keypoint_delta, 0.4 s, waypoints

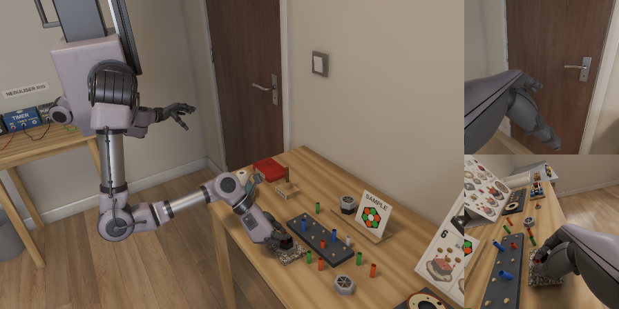R 78 694 715, 64 72 28, 16 23 -96, 0, tips 15 35 125, 21 56 126, 5 44 65, -12 42 58, -28 40 53. L -258 594 1394, 76 65 9, -22 38 -90, 96, tips 15 12 123, 26 -105 124, 5 -106 125, -16 -106 122, -40 -102 103. Base. Camera 753, -5 50 87, 99 10 0

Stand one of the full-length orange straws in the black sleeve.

R500500500499499504501501496t500496500i500504500m500500500r500500500l500500500 B500500500
